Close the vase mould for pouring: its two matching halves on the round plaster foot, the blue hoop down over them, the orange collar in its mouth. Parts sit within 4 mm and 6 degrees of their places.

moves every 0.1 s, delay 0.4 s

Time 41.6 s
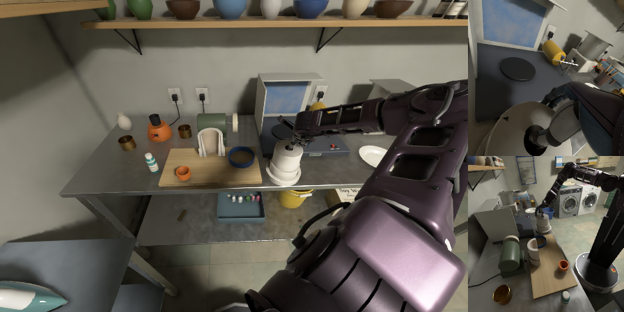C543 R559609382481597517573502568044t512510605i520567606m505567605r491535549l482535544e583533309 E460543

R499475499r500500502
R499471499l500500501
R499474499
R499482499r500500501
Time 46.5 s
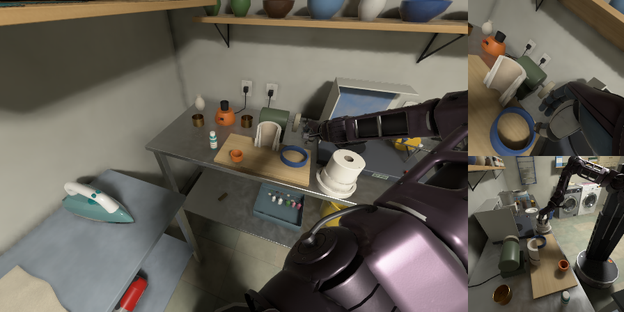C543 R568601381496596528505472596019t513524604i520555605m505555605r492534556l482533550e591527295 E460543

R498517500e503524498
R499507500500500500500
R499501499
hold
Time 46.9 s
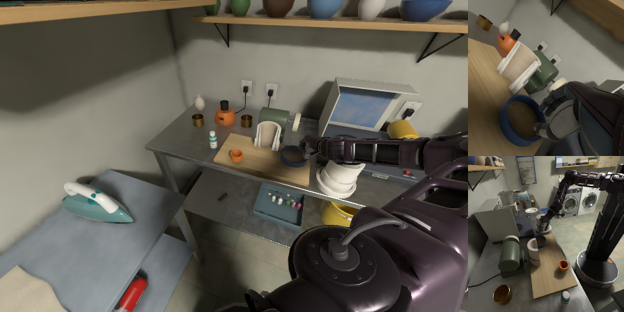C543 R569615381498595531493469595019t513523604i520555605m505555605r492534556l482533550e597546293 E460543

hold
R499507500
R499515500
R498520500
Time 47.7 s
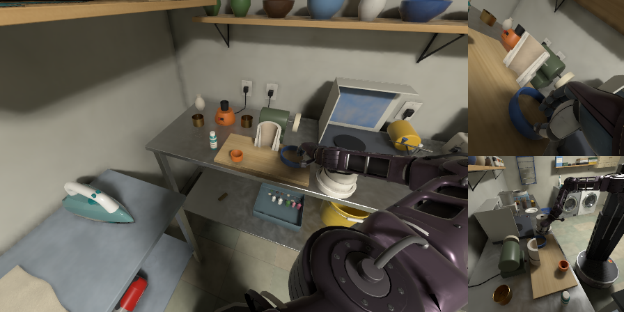C543 R569624381498595531493469595019t513523604i520555605m505555605r492534556l482533550e598556292 E460543

R498503500
R499500500
hold
Rt500505500i500495500m500495500
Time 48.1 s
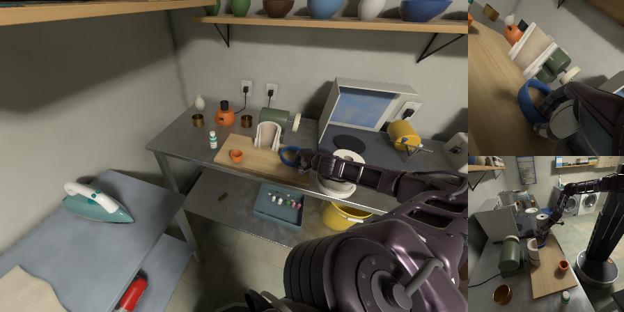C543 R569632381498595531493469595019t513523604i520555605m505555605r492534556l482533550e597566291 E460543

hold
Rt500505500i500495500m500494500
Rt500504500i500495500m500494500
Rt500504500i500495500m500494500
Rt500504500i500494500m500498500
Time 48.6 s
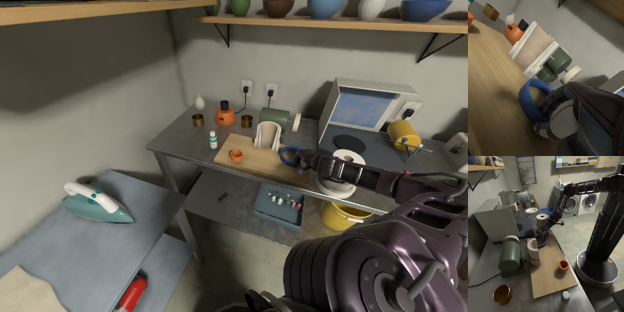C543 R569632381498595531493469595017t513524604i520554605m505554606r492534556l482533550e597567291 E460543

Rt500503499i499498499m500498498
R499500499t501509497i498496498m500495497r500500498l500500499
Rt501515494i498494497m499492496l500500498
Rt501515494i499493497r500500497l501500498
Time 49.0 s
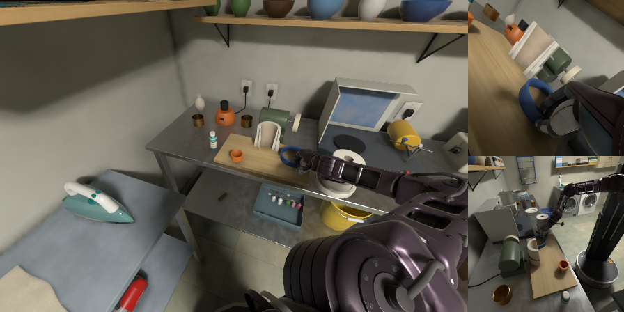C543 R569632381498595531493469595006t513529605i520548606m505547606r492534556l482533550e597567291 E460543

Ri499492497m499491496l501500498
Rr500500498l501500498
Rr500500498l500500498
Rt501515495m500492496r500500498l500500498
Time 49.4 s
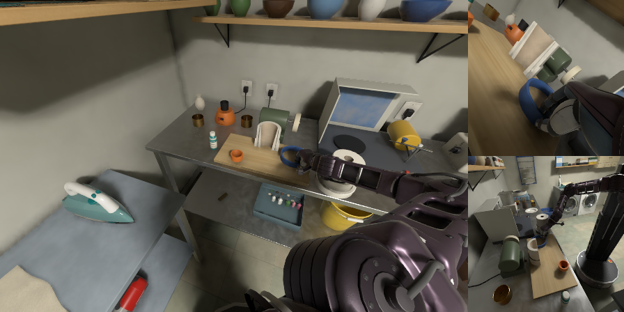C543 R569632381498595531493469595004t513531604i520547606m505547605r492534554l482533549e597567290 E460543

hold
R499498500r500500498l500501498
R499492500
R499483499
R498472499r500501498l500501499
R499462499e505480494
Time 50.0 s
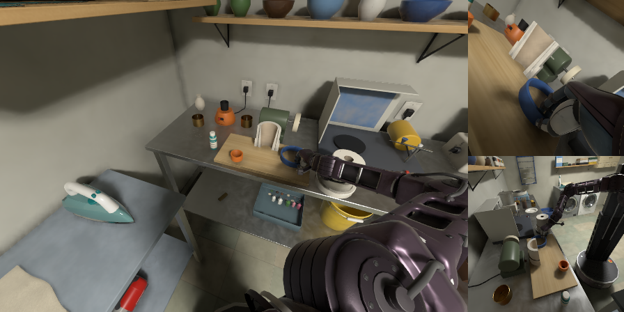C543 R569632381498595531493469595003t513531604i520546605m505546605r492534551l482533545e597567290 E460543

R499454500e505478493
R499451500e505478492
R498452500e504480494
R499457500r500501499
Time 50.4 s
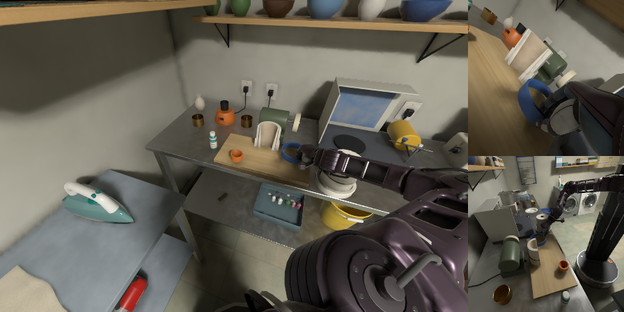C543 R569624380498595531493469595003t513531604i520546605m505546606r492534548l482535544e598563289 E460543

R499467500
R499478500
R498489500
hold
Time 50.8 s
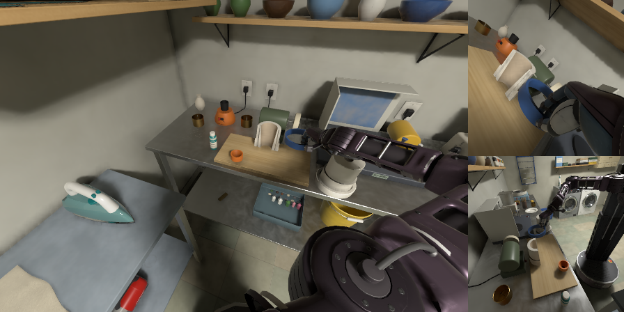C543 R569604381498595531493469595003t513531604i520546605m505546606r492534548l482535543e600554286 E460543

hold
hold
hold
B497498497
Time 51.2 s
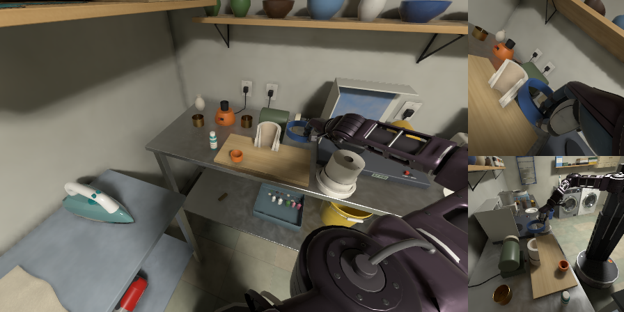C543 R569597381498595531493469595003t513531604i520546605m505546606r492535547l482535543e600551285 E460543

B487491487
B473483474
B461476462
B455472456
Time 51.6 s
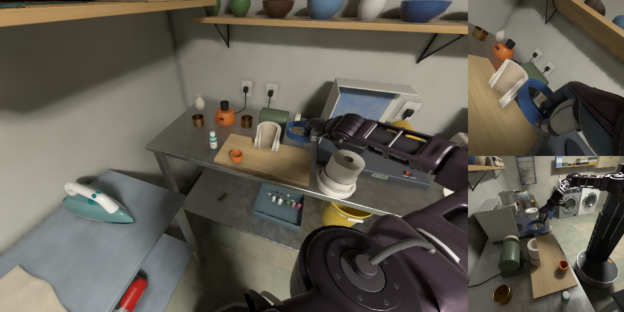C543 R569597381498595531493469595003t513531604i520546605m505546606r492535547l482535543e600551285 E460543

B456472456
R496498499 B463476463
R494498500 B475484474
B489493488
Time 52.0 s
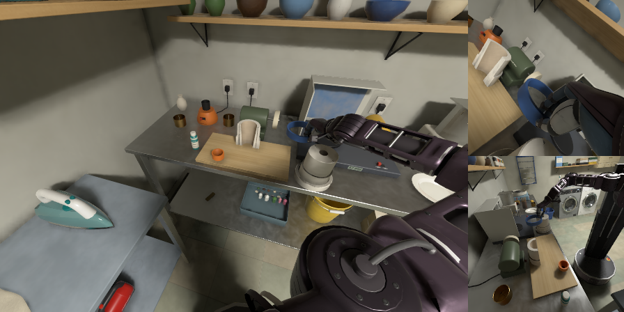C543 R570597380498595531493469595003t513531604i520546605m505546606r492535547l482535543e598551287 E460543

hold
hold
hold
hold
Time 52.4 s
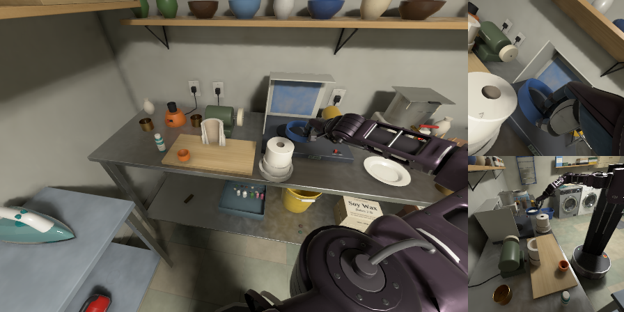C543 R568597381497595531493469595003t513531604i520546605m505546606r492535547l482535543e597551286 E460543

Rt502515494r499501500
hold
hold
R496492499500499500500
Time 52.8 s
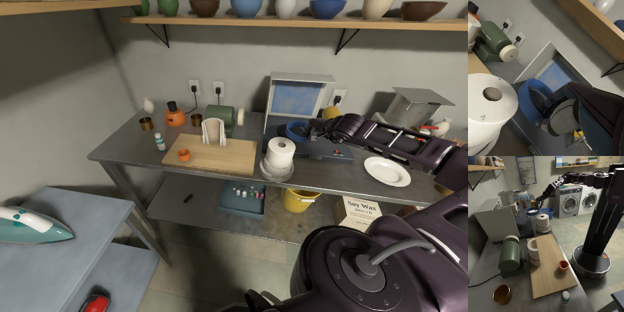C543 R569597381498595531493469595003t513531604i520546605m505547606r492535547l482535543e601551285 E460543

R494487496500497500500
R486489490500491500500
R477495485500485500500
R472498482500482500500
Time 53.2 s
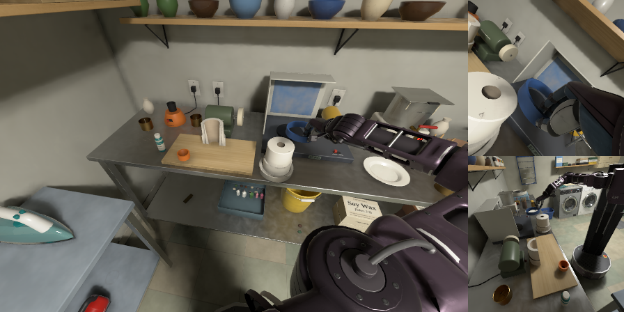C543 R569597381498595531493469595003t513531604i520546605m505547606r491536547l482535543e601551285 E460543

R471500481500482500500
R473503482500483500500e500493497
R478506485500486500500
R486511491500491500500
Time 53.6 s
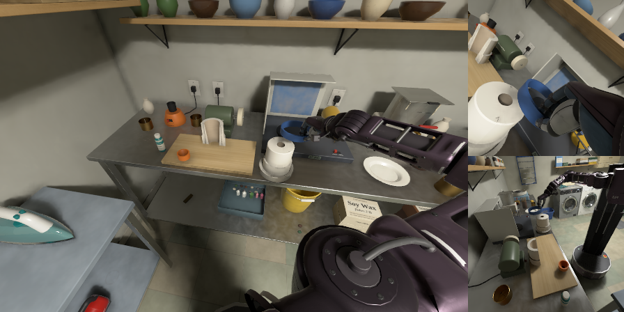C543 R562593376493595530479469593003t513531604i520546605m505547606r491536547l482535543e601548283 E460543

R493515496
R497511499
hold
hold
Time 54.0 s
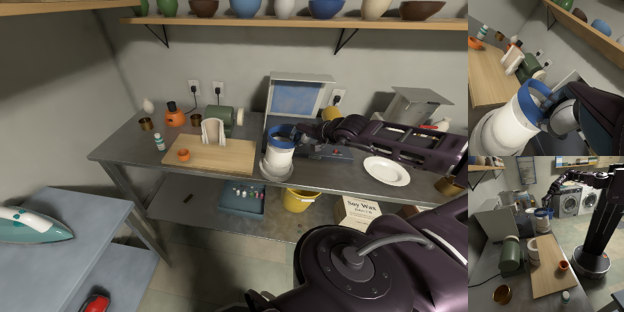C543 R552595369487595528459469586003t513531604i520546605m505547606r491536547l482535543e601544282 E460543

hold
R500505501503500501500
R500510501505500502500
R500511501504500502500
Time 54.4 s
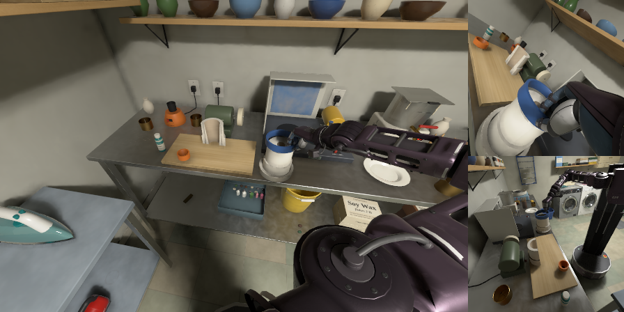C543 R552598369487595528457469585003t513531604i520546605m505547606r491536547l482535543e601545282 E460543

R499509500
R498507500
R497506501
hold
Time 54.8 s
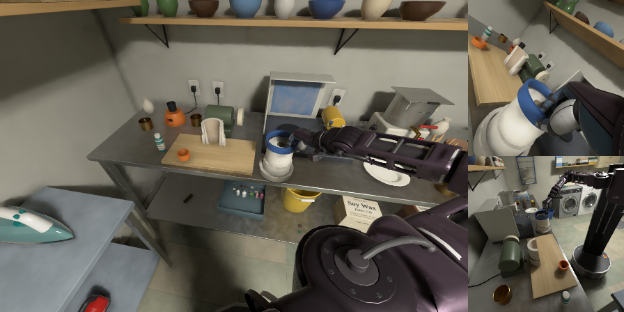C543 R552601369485594531458465584003t513531604i520546605m505547606r491536547l482535543e601547282 E460543

hold
R498500501
hold
Rt499500500i500503500m500503500l501500500
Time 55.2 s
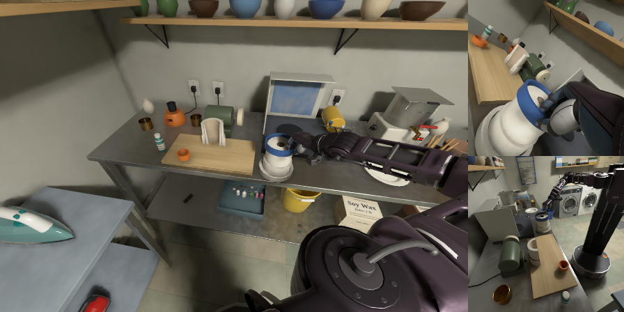C543 R552604370484593532458464583003t513531604i520546605m505547606r491536547l482535543e601550282 E460543

R498500500m501503500
Ri500506502m501503500
Rt499502500i501507502m501507502
Rt499502500i501507501
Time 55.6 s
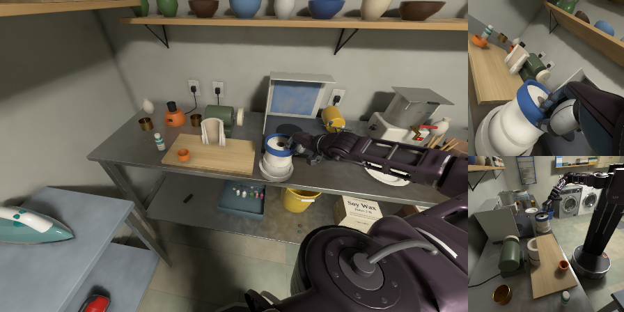C543 R552604370484593532458464584003t513531604i520546605m505547606r491536547l482535543e601550283 E460543

Ri502507501m501507502
Rt500501500i502507501m501507502
Ri502507501m501507502
Ri501507500m501507501
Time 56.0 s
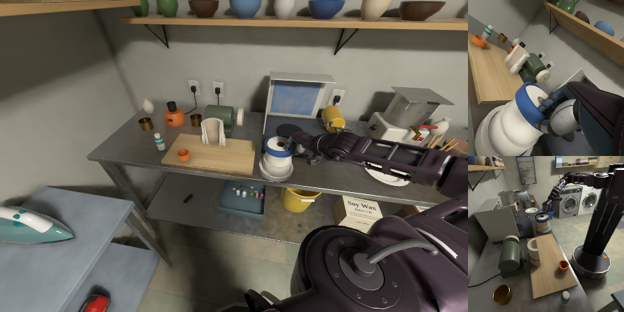C543 R552604370484593532458464583012t512529605i521554607m507553607r491536547l482535543e601551282 E460543

Rt501501500i501507500m501507501
Ri501507500m501507501
Rt501500500i502507499m501507500
Rt501500500i502506499m501507500
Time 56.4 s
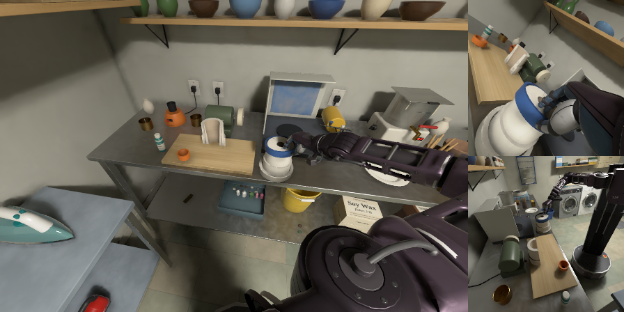C543 R552604370484593532458464583022t512528605i523563608m508562610r491536547l482535543e601551282 E460543

R498500500i501506499m501507500
Ri501507499m501507500
R498500500i501507499m501507500
Rt500501500i501507498m501507499
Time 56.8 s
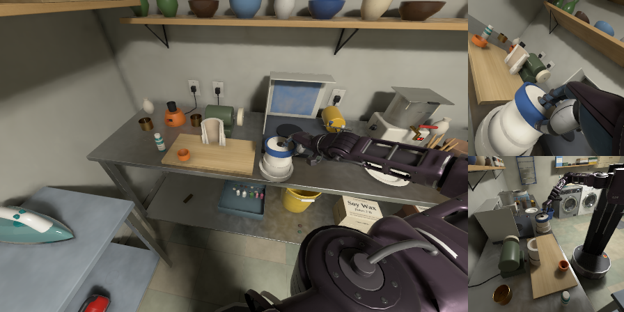C543 R552604370484593532458464583031t512528605i525572608m509571610r491536547l482535543e601551282 E460543

R498500500t499501500i501505499m501507499
Ri501505499m501507499
R498500500t498501500i501505498m501507499
Ri501503499m501507499
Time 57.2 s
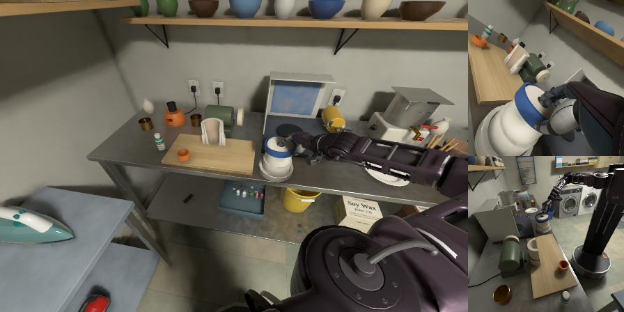C543 R552604370484593532458464583041t513527606i527581607m510580610r491536547l482535543e601551282 E460543

R499502500502500501500m500507498
R499506500505500502500t499501500i501503499m500507498
R499509499507500504500t500501500i500503499m500507498
R499511499508500504500t500501500i500503499m501507498
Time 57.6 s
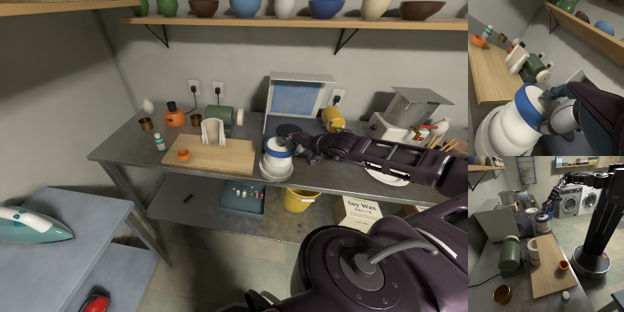C543 R552604370484593532458464583048t511526606i527586605m511589609r491536547l482535543e601551283 E460543

R499511499508500504500t501501500m501507497
R499511499509500505500t501501500i501503499m501507497
R499511498509500505500t502501500m501507497
R499511499508500504500t501501500i501503499m500507497
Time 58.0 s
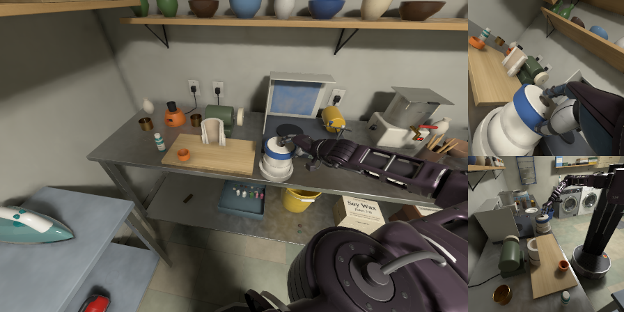C543 R552607370481590539460457581056t510525606i528589604m512598607r491536547l482535543e602556280 E460543

R499512499508500504500m500507496
R499512499509500504500t499501500i500503499m500506496
R499511499509500505500t498502500i500503499m501506496
R499511499508500505500t496502500i501503499m501506496
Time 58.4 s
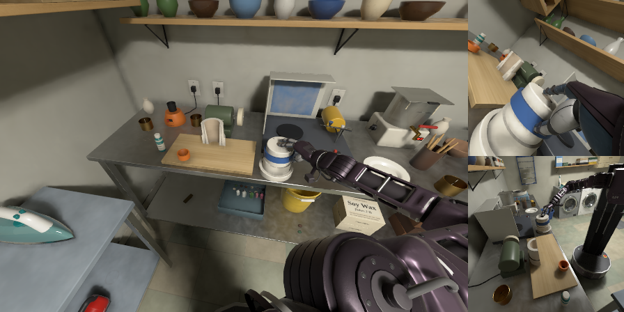C543 R552611370475583550463444574063t512524607i529592603m513607603r491536547l482535543e601570275 E460543

R499512500508500504500t496502499i502502498m500504496
R499512500507500503500t496502499i503502498
R499509500505500502500i503502498m500502497
R499507500i504502498m500503498
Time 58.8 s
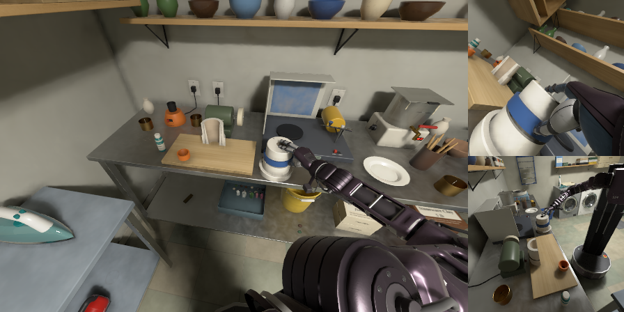C543 R552616370469574560467433567073t510522607i529598600m513616598r491536547l482535543e599582270 E460543

Rt499500500i505502498
Rt501500500i504502498
Ri503502498m500502498
R500499498t503500501i500502498m500502498
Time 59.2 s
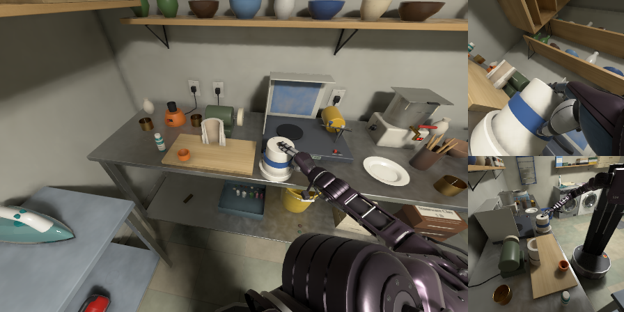C543 R552618370466567566471425560075t506523606i531605596m513617597r491536547l482535543e595590267 E460543

R502495494t504499501i498503498m500502498
R503488492497500498500i497503498m500502497
R503480492493500496500t500500499i496503498m498502498
R502475495489500494500i496503498m495503497
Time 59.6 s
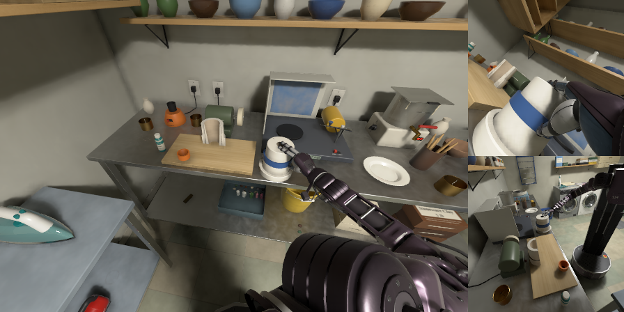C543 R552619370466567566471426560079t506522606i535608592m513620594r491536547l482535543e595591267 E460543

R500471498487501493500t498500500i496503498m495504496
R498469499487501493500i496503498m495503497
R498466499490500495500i496503498m495502498
R498469500494500496500i496503498
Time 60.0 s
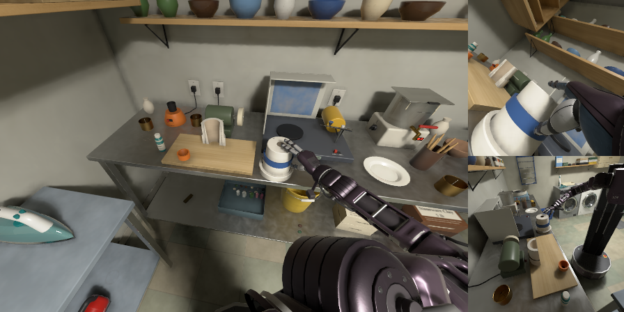C543 R554614366469573561468431565081t509522607i530609592m512623592r491536547l482535543e598585265 E460543

R497476500497500498500i496503498
R498486500
Ri499502498
Ri500502498
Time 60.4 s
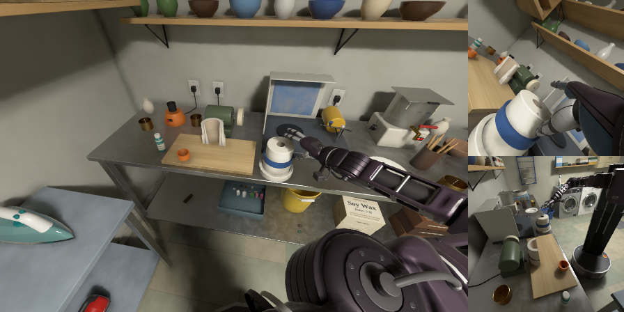C543 R554601365476584549463446575081t507522607i525613590m505626588r491536547l482535543e604564269 E460543

R499500500i500502498m499500500
Ri500502498
Ri500502498 B503501503
Ri500502498 B513504513
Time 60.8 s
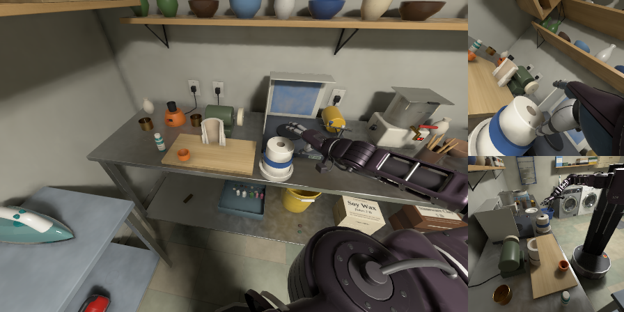C543 R554596365477585547462447576081t507522607i522615588m504626588r491536547l482535543e604555270 E460543

Ri500502498 B526509526
Ri500502498 B539514540
Ri500502498 B549519550
Ri500502498 B556521557
Ri500502498 B559523560
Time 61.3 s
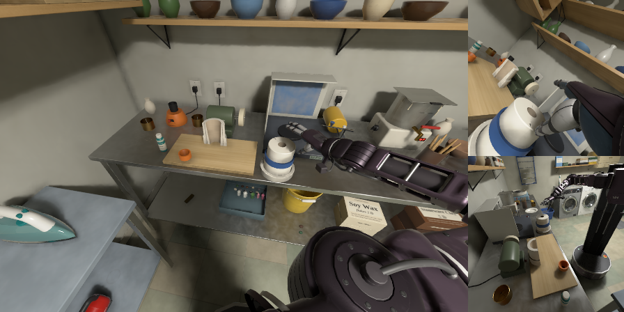C543 R554596366477585548463447576081t507522607i522618585m503626588r491536547l482535543e603556271 E460543

B557523559
B553521555
B545517546
Ri500499501 B534512535
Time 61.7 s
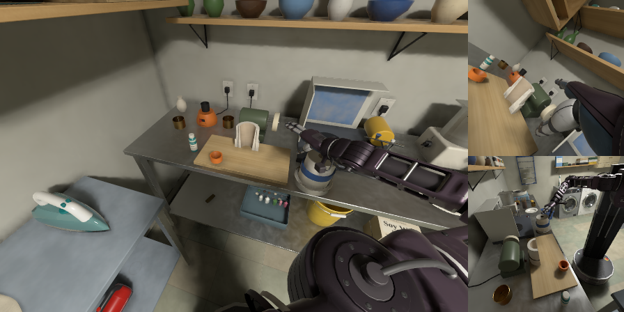C543 R553596366477585547462447576081t507522607i522620582m503626588r491536547l482535543e603556271 E460543

B521507522
Ri500499501
Ri500498502
hold
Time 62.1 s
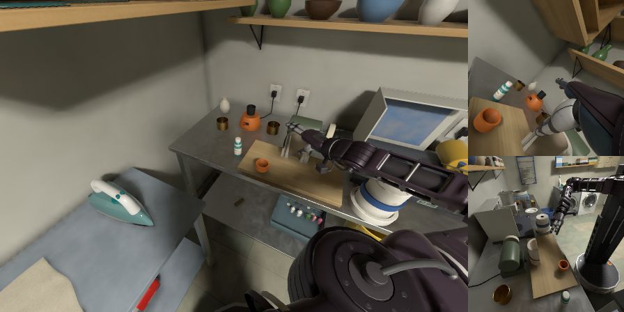C543 R554596365477585547462448576081t507522607i522621581m503626588r491536547l482535543e605555269 E460543

Ri500499501
hold
hold
hold
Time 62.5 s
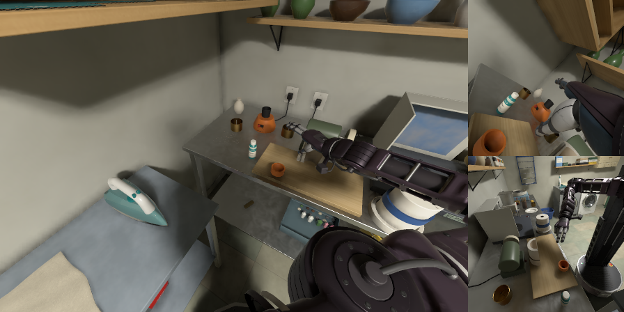C543 R555596365477585547463447576081t507522607i522620582m503626588r491536547l482535543e605555270 E460543

hold
R495499503495501498500t504490498i499477516m502469517r500498506l500498504
R491498506489503496500t506478498i498464521m502457518
R487499509485504494500m502463512
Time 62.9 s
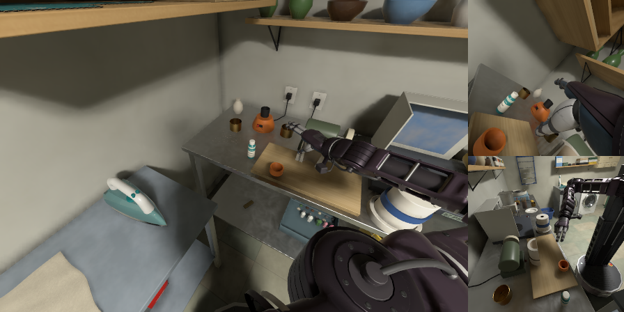C543 R554596365477585547462447576081t507522607i522619583m503626588r491536547l482535543e604556270 E460543

R485500510483504493500t502487498i499480507m500479502
R484503511483504492500r500500502l500500501
R485508511483504492500l500500501
R485517510483504493500l500500501
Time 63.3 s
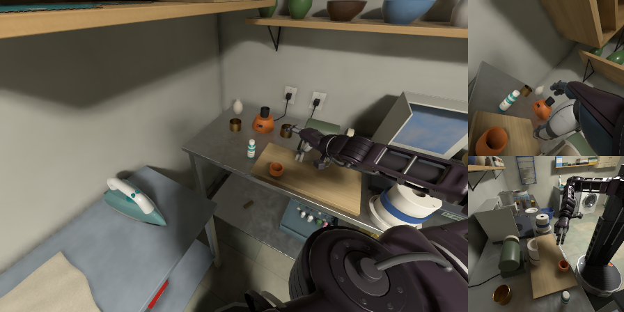C543 R553596367480589542463454581073t510513606i521598598m505599604r491534552l482533546e603551274 E460543

R487527509483504494500r500500501l501500501
R490537507488503495500l501500501
R493541504493502496500l501500501
R496535501497501498500l500500501
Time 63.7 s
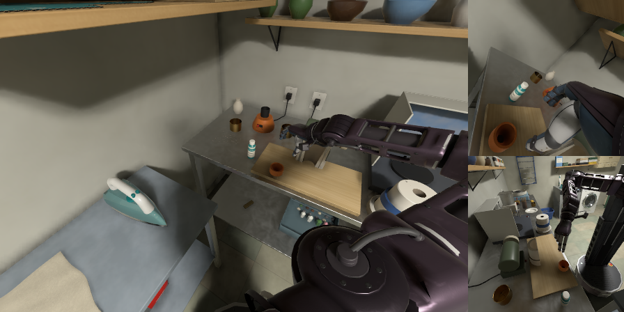C543 R548598370492598519464479591066t513500604i520579605m505579606r491534554l482533548e599543288 E460543

R498525500
R499512499
R499504499
R499500499
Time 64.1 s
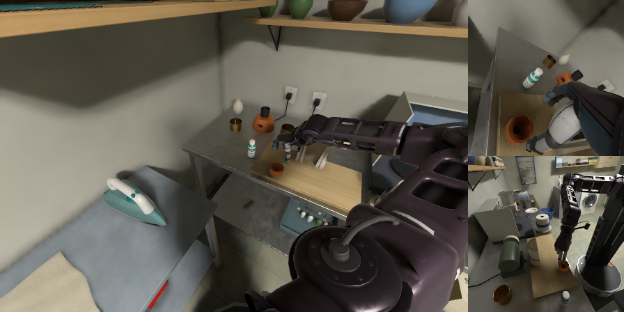C543 R544612372499600501467499595066t513500604i520579605m505578606r491534555l482533549e593547300 E460543

hold
hold
hold
R500499499
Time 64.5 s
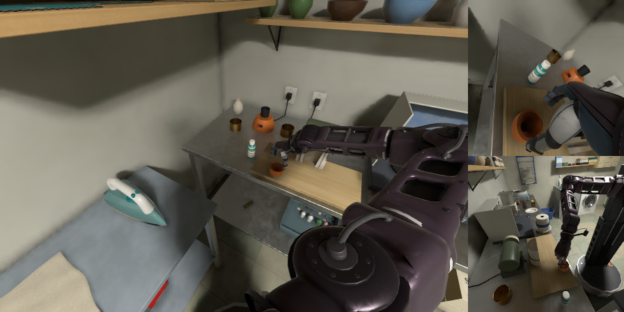C543 R544619372500600500468500595066t513500604i520579605m505578606r491534555l482533550e591548303 E460543

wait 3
R499507500499500499500
R499515500
R498521500
R499522499
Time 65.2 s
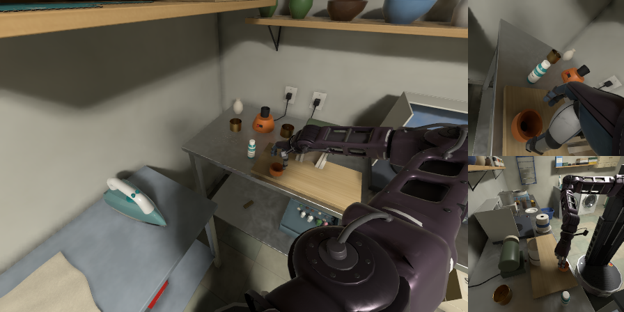C543 R544619372500600501468499595066t513500604i520579605m505578606r491534555l482533550e591548303 E460543

R499520499
R499515499
R499509499
hold
